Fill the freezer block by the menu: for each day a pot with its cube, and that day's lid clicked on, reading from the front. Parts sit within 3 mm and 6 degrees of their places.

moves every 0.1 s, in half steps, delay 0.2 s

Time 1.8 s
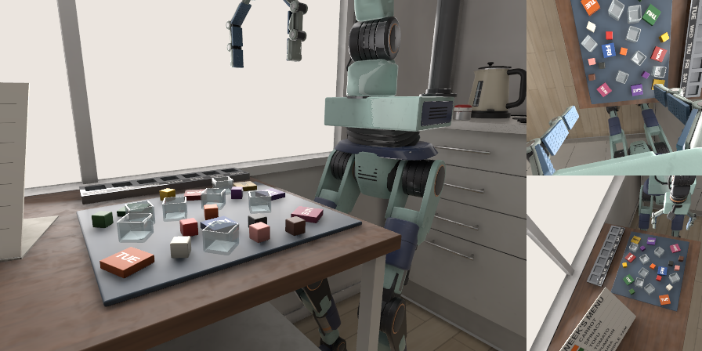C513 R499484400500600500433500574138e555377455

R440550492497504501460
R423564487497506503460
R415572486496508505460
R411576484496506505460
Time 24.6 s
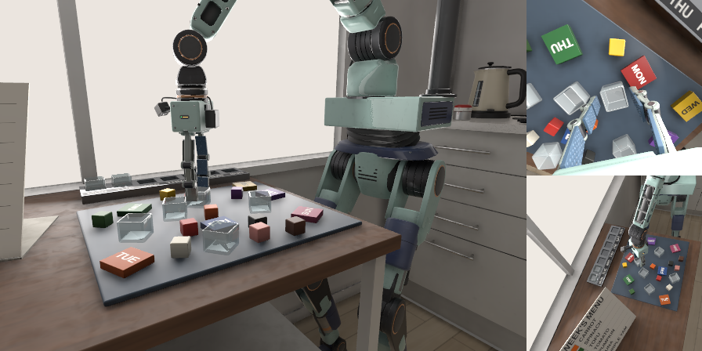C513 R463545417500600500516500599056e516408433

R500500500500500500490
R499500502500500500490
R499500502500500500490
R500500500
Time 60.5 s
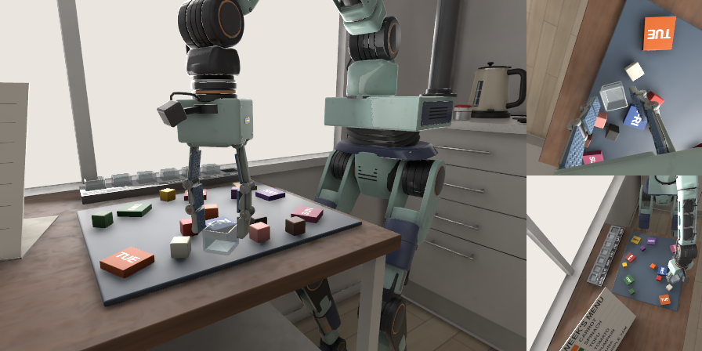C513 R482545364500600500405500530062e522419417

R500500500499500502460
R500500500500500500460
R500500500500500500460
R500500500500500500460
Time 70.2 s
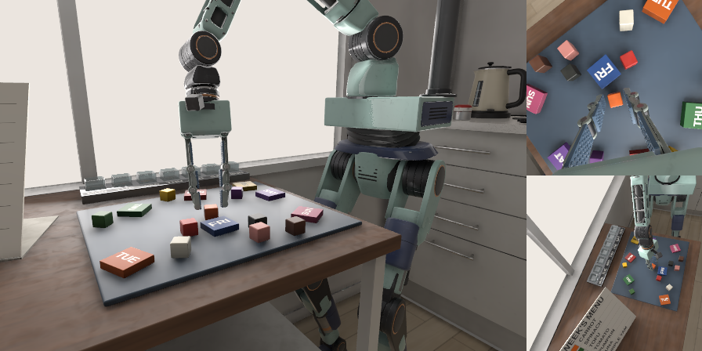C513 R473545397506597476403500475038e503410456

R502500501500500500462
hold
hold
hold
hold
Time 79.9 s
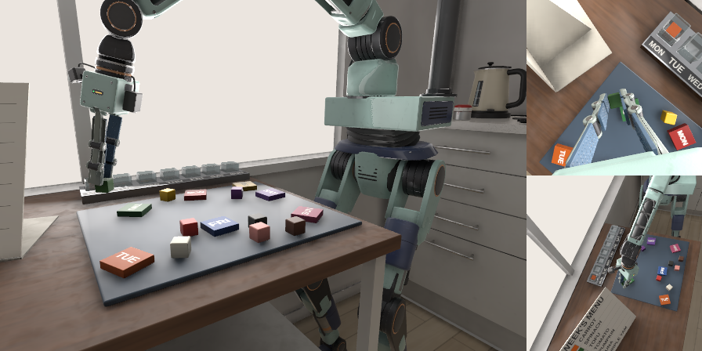C513 R419531405475597500498500600024e508420431

R470500611500462500500
R472500612500462500500
R471500609500462500500
R475500596498466499500
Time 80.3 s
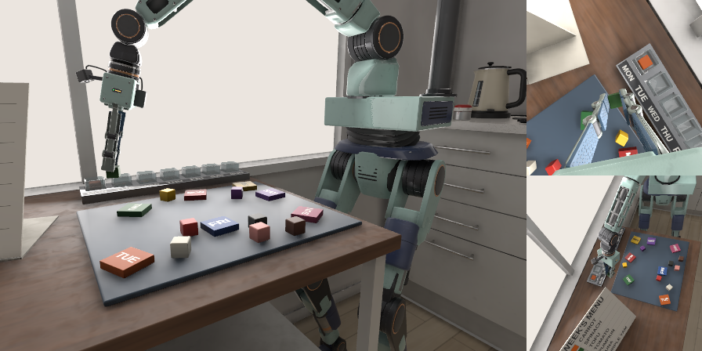C513 R413531430477597493469499595024e501416451

R478506582498472499500
R483510556500482500500
R490510533502490501500
R496508514502496501500
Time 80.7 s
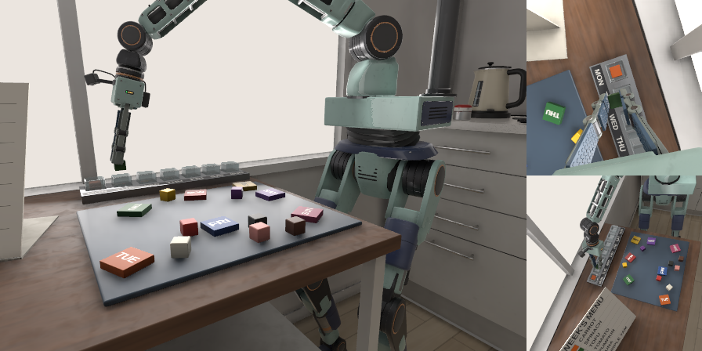C513 R408532448479597487450500586024e496418467

hold
R500502500
hold
hold
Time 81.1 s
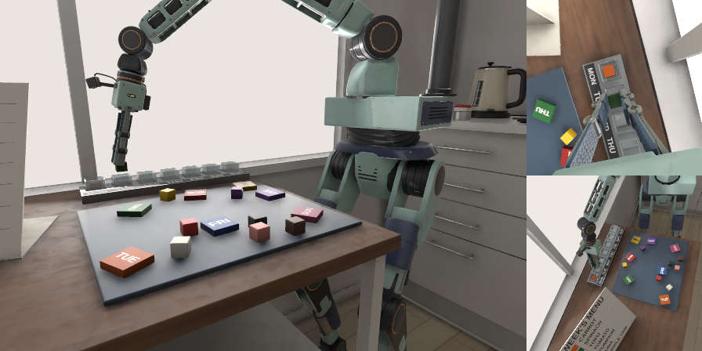C513 R407533450479597488448500585024e495419468

R502504501493500510500
R506506502487500521500
R505506504487500521500
R503508503490500513500
R502518501
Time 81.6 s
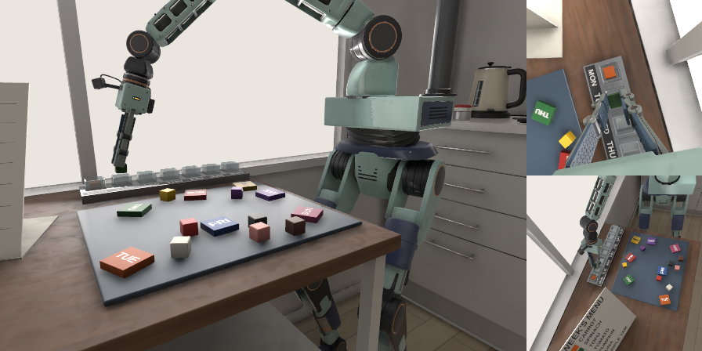C513 R408534450470594482448499585024e497415474

R500522500
R501522498
R500516500
hold
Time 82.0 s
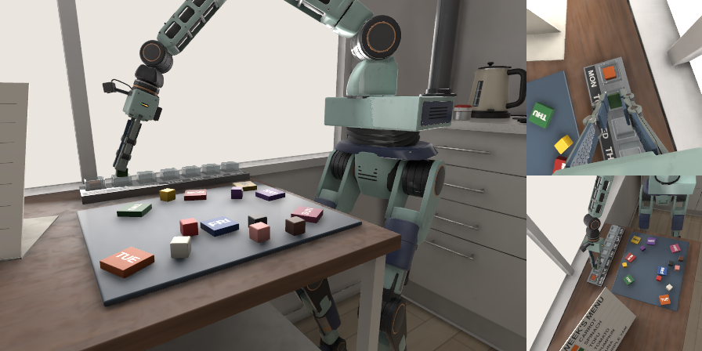C513 R408538450467592479448500585024e496417476

R500502500
hold
hold
R500500500500500500510
R500500500500500500508
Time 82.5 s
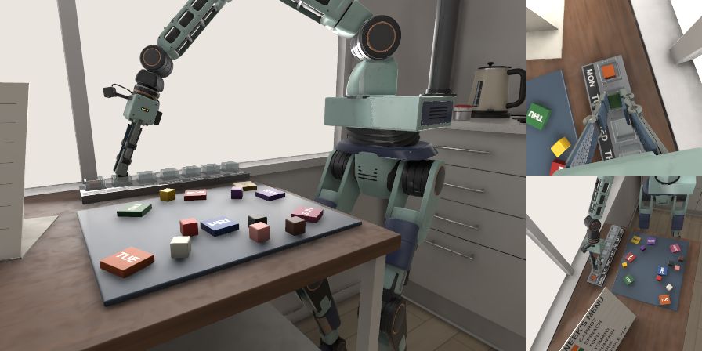C513 R408540450466592479448500585024e496417476

hold
hold
hold
hold
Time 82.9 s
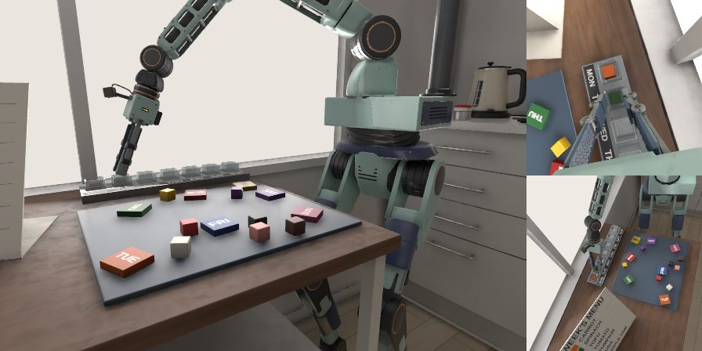C513 R408540450466592479448500585032e496417476

R500496500
R500494500500500500468
R500494500503500497500
R498496499505500493500
R496498498508500486500
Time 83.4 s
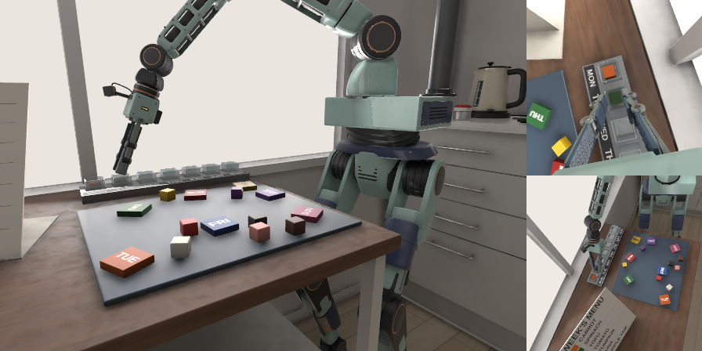C513 R408539450467592480448500585023e496417475

R498500499513500479500
R496500498516500472500
R494498498519500471500
R496500498518502473500
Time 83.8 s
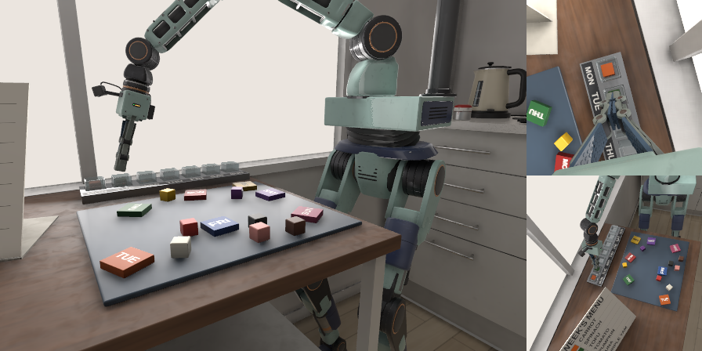C513 R408538450482598488448500585000e493423467

R498500499514502478500
R498502499508500486500
R500502500506500492500
hold
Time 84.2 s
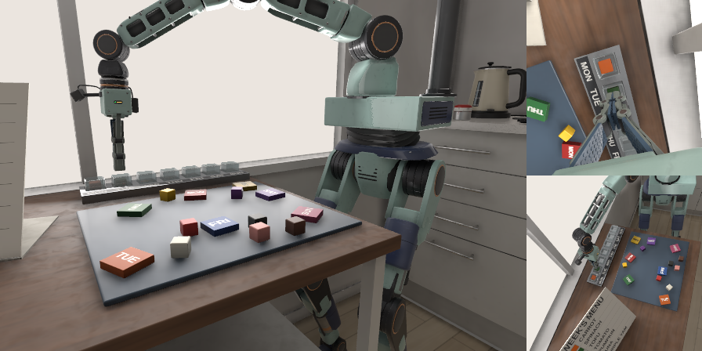C513 R407538449498600499448500586000e489436461

hold
hold
hold
hold
R498508499
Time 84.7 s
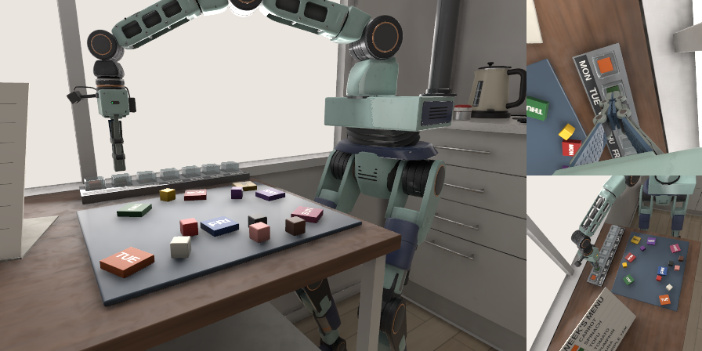C513 R407538449500600500449500586000e488438461

R499518497
R501524498
R502522501
R500516500
R500512500
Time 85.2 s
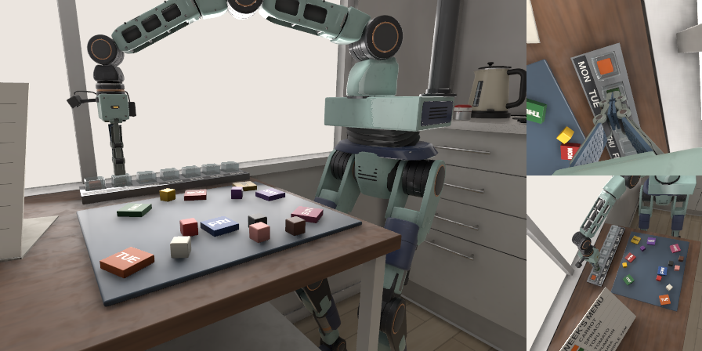C513 R407542449500600500449500586000e488440461

hold
R501504503500498500500
R502504505
R503504508500496500500
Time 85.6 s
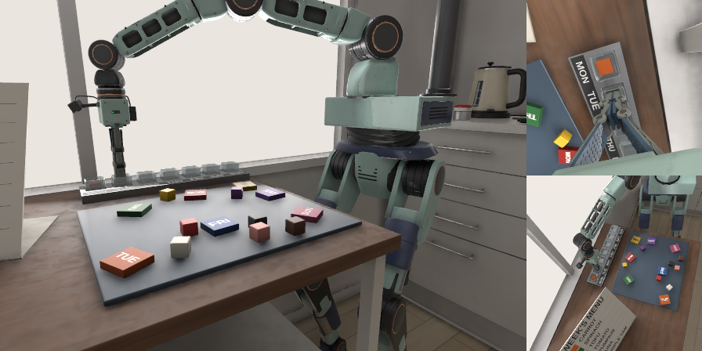C513 R407543449499600500449500586000e488441461

hold
hold
R502494501
R502486501501500498532
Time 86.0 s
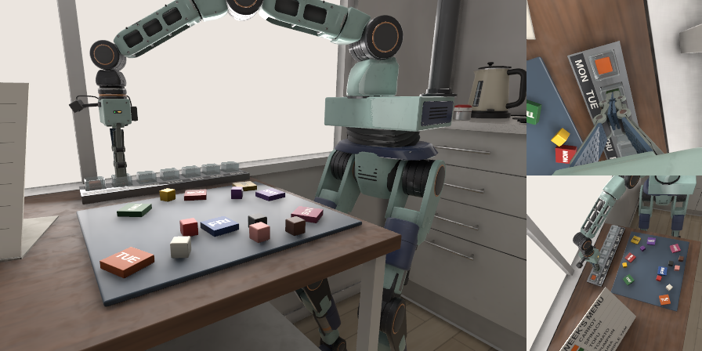C513 R407543450499600500447500585000e488440461

R500478500
R500480500
R500486500
R500492500
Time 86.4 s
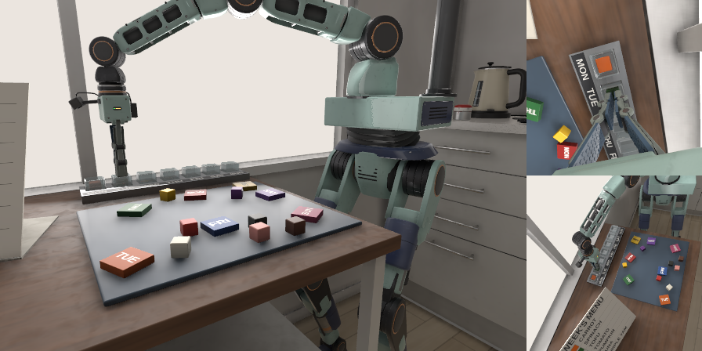C513 R407540450500600500447500585017e488438461

hold
hold
hold
R500496500
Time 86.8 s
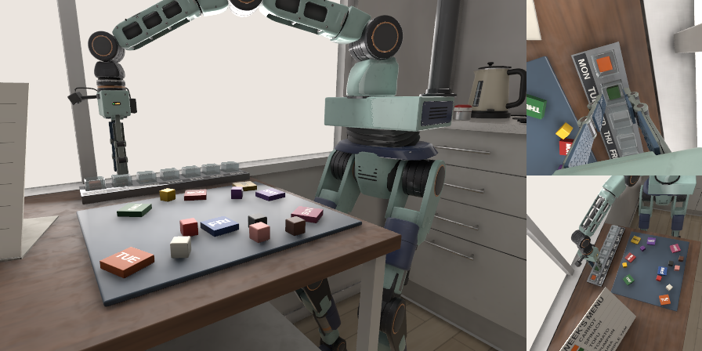C513 R407539450500600500447500585038e488438461

R503492499
R509490489500502500500
R515494474501504498500
R532496450503508497500
R547500429504512495500
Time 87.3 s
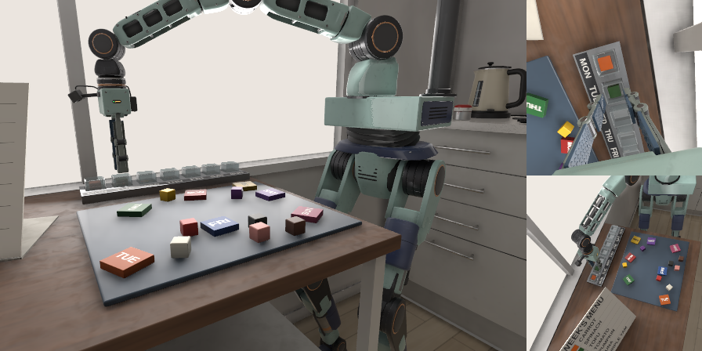C513 R409537448500600500448500585038e489435460

R560498408503514493500
R567500398503516493500
R569500393505518493500
R572500391504518491500
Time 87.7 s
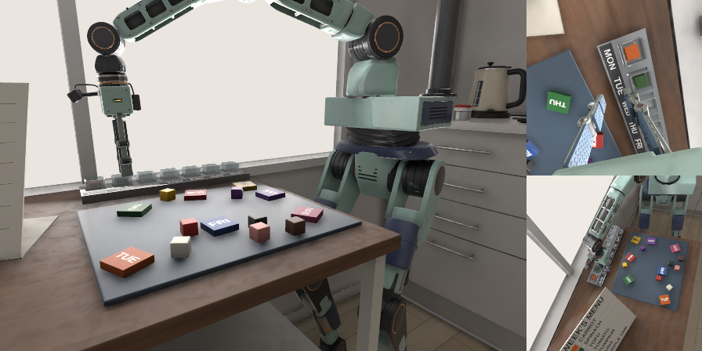C513 R420537431504600502456500590038e494430448

R572500391504518491500
R570500395501518492500
R571500393501516492500
R570500397502516490500
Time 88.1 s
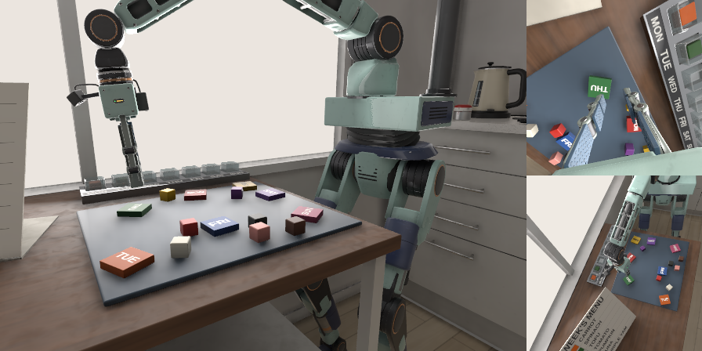C513 R435537407510599504469499595038e501429435

R570502395501518492500
R571502393501518492500
R570502395501518492500
R567506398499516491500
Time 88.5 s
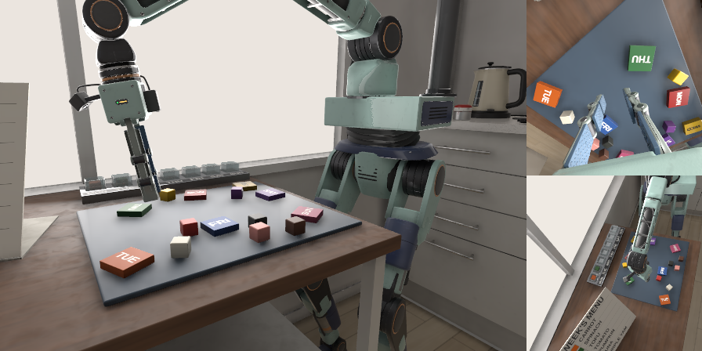C513 R451537384517599504482499598038e507433423

R557510411499514493500
R547512429500512494500
R529510456500508496500
R515506476
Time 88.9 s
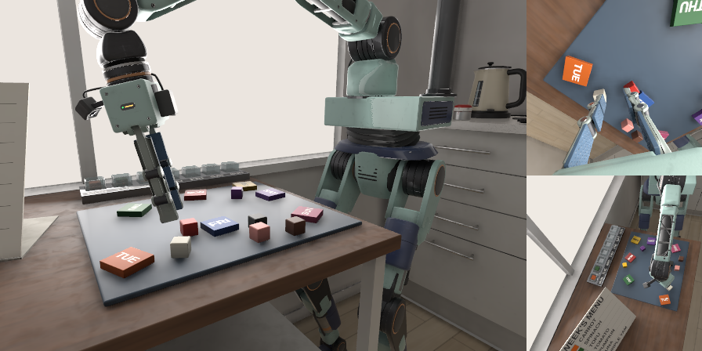C513 R465538363522597502493499600038e511441415

R504502491498502499500
R501500498
hold
hold
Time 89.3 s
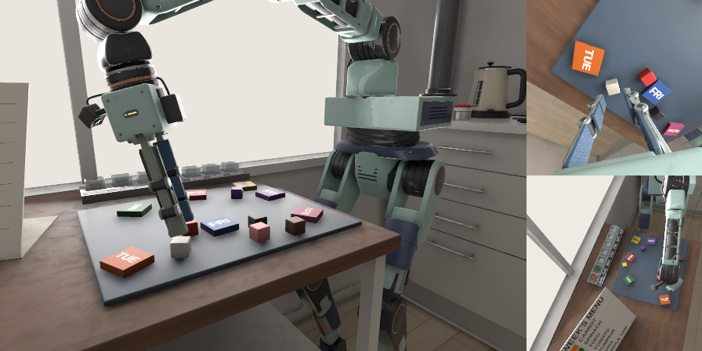C513 R468540358524597501496499600038e512443413

hold
R502506501
R502512501
R502518501
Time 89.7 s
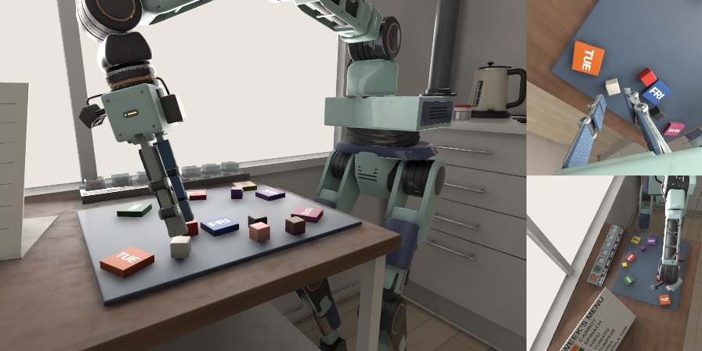C513 R468540358524597501496500600038e512443414

R500520500
R500518500
R500514500
hold
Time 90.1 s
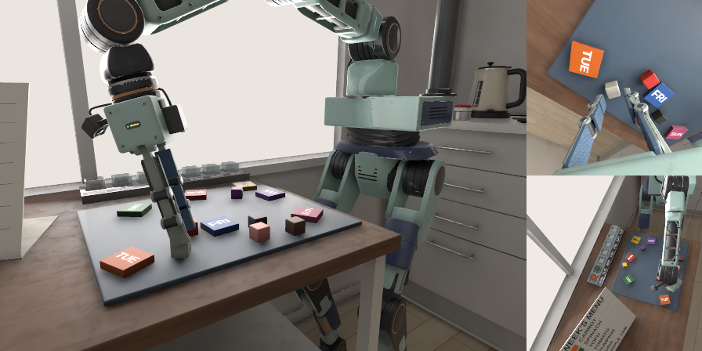C513 R468544359524597501496500600038e511445413

hold
hold
R500500500500500500462
hold
hold
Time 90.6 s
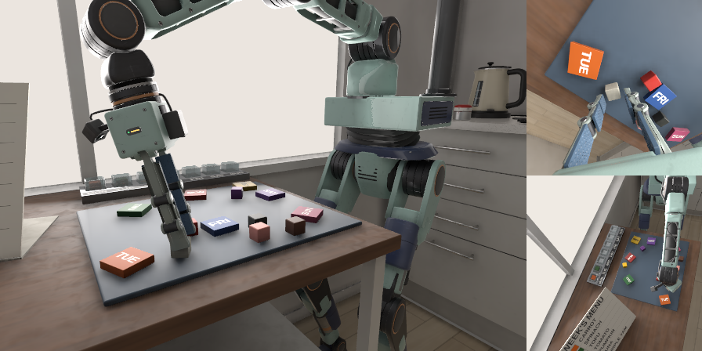C513 R468545359524597501496500600038e511446413

hold
hold
hold
hold
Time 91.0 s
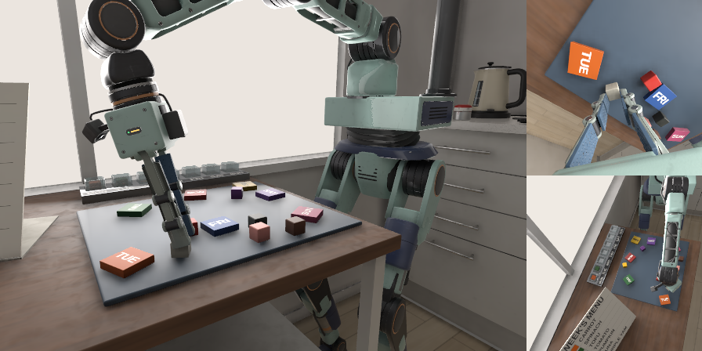C513 R468545358524597501496500600024e511446413

hold
R500488500
R499474502
R495458507
R490448518500498500500
